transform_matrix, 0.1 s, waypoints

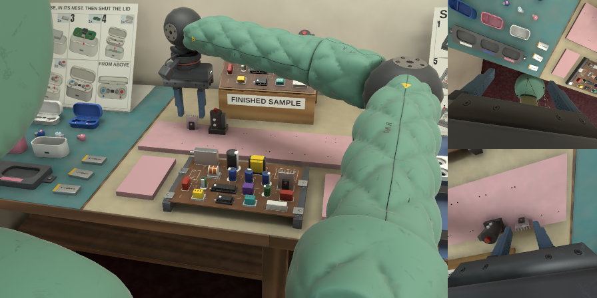R 889 2 881, 0 0 -100, 14 99 0, 44. L 680 294 1086, 0 0 -100, 0 -100 0, 110. Camera -57 -213 1350, 85 12 -52, 12 -99 -4
right matrix: -0.991 0.137 0.001 0.889 0.137 0.991 0.000 0.002 -0.001 0.000 -1.000 0.881; gripper: 0.044
left matrix: 1.000 0.001 -0.002 0.680 0.001 -1.000 0.000 0.294 -0.002 0.000 -1.000 1.086; gripper: 0.110

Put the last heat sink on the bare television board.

right matrix: -0.990 0.143 0.000 0.890 0.143 0.990 0.001 0.001 0.001 0.001 -1.000 0.875
left matrix: 1.000 0.001 -0.001 0.679 0.001 -1.000 0.001 0.294 -0.001 -0.001 -1.000 1.086
